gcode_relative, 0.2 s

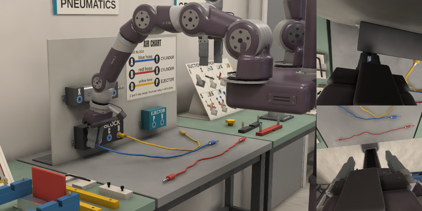R 285 -40 346, 0 0 -100, 0 -100 0, 94. L 616 179 66, 24 -2 -97, -8 -100 1, 14. Base. Camera -423 1399 488, 53 -83 -18, -84 -54 0

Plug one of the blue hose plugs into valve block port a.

T2 G91 G1 X-0.3 Y0.2 Z0.4 A0.0 B0.0 C0.0 S0.3
